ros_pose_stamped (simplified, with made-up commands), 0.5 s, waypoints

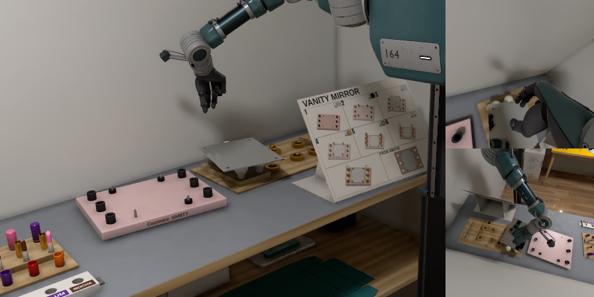R 93 -722 231, 0 -1 -100, -80 -59 0, 32, tips 15 23 125, 24 71 125, 6 70 125, -10 40 66, -22 39 59. Base. Camera 1014 718 677, -53 -79 -32, -82 57 -7
pose: {position: {x: 0.0928, y: -0.7222, z: 0.2314}, orientation: {x: 0.893, y: -0.451, z: 0.003, w: 0.002}}
gripper: {position: 0.0322}
thumb: {thumb_x: 0.0150, thumb_y: 0.0231, thumb_z: 0.1246}
index: {index_x: 0.0237, index_y: 0.0706, index_z: 0.1254}
middle: {middle_x: 0.0064, middle_y: 0.0702, middle_z: 0.1252}
ring: {ring_x: -0.0099, ring_y: 0.0402, ring_z: 0.0658}
little: {little_x: -0.0216, little_y: 0.0390, little_z: 0.0595}
base: {forward: 0.0000, left: 0.0000, turn_left: 0.000}

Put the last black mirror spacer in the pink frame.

pose: {position: {x: -0.0369, y: -0.6681, z: 0.2283}, orientation: {x: 0.736, y: -0.677, z: -0.001, w: -0.001}}
gripper: {position: 0.0323}
thumb: {thumb_x: 0.0146, thumb_y: 0.0228, thumb_z: 0.1240}
index: {index_x: 0.0237, index_y: 0.0701, index_z: 0.1250}
middle: {middle_x: 0.0064, middle_y: 0.0703, middle_z: 0.1248}
little: {little_x: -0.0214, little_y: 0.0390, little_z: 0.0596}
base: {forward: 0.0002, left: 0.0000, turn_left: 0.000}
